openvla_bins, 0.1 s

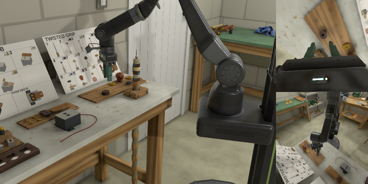R -145 -72 1505, -1 93 37, -40 -34 85, 44. Base. Camera 600, 2 -93 -37

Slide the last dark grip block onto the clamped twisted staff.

125 137 132 128 128 129 102 128 128 128
